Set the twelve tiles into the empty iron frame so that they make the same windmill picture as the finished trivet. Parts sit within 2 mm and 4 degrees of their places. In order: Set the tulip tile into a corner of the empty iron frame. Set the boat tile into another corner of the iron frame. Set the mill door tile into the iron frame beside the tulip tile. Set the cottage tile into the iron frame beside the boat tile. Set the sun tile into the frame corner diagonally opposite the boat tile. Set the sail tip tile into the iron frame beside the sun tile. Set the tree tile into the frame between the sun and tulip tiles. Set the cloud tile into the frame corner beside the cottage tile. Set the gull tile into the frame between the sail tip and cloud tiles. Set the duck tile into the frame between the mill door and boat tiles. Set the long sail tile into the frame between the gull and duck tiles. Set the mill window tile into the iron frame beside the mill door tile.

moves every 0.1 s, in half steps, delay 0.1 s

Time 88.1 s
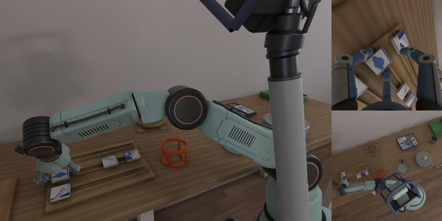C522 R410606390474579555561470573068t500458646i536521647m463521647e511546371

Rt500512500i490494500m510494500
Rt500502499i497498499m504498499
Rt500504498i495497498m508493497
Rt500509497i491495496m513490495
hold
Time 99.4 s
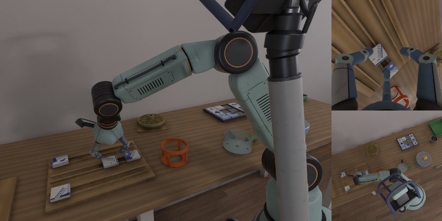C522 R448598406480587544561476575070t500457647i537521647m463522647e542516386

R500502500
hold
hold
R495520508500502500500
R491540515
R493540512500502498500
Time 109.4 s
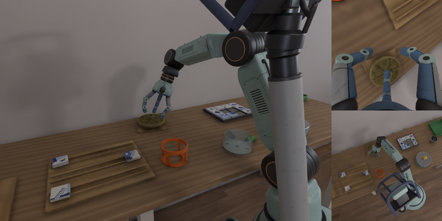C522 R480588462460589480421478557071t500457647i537522647m462522647e558514409

R393500423495500508500
R391500425495498508500
R389500425495498508500
R391502425495500508500
R391504425497500508500
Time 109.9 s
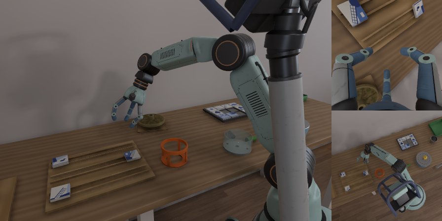C522 R447588439455586476422475558071t500457647i537522647m462522647e548518407

R389506425497500508500
R389508425495500508500
R389510425495498508500
R390512427497498510500
R394516427497500510500
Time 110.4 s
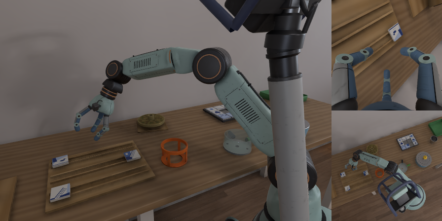C522 R420590420450583474423472558071t500457647i537522647m462522647e532529404

R404522434497500508500
R419528447498500506500
R448534469498500504500
R475534486
R492522497
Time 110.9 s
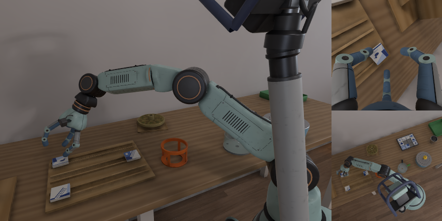C522 R403597408447580472424470558071t500457647i537522647m462522647e519541401

R500508500500500502500
hold
hold
R494520496
R491536491500498500500
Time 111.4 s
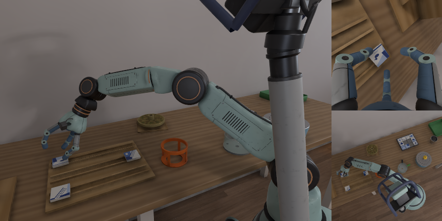C522 R402600407447580472424470558071t500457647i537522647m462522647e519541401

R492538493
R498526498
R500516500
hold
hold
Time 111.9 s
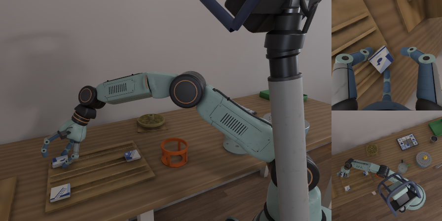C522 R401606406447580471424470557071t500457647i537522647m462522647e517543401

Rt500506500i495497500m505497500
Rt500512500i490494500m510494500
Rt500512500i490494500m510494500
Rt500502499i497498499m503498499
Rt500504498i495497498m507494497
